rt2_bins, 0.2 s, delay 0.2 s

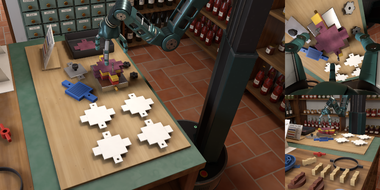R 487 76 155, 0 0 -100, -82 57 0, 133, tips 0 -75 153, 65 38 153, -65 37 153. Base. Camera 363 1169 856, -3 -76 -65, -100 -1 6

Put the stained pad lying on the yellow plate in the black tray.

0 128 128 111 128 128 128 26 128 129 128 128 128 128 129 127 128 128 128 128
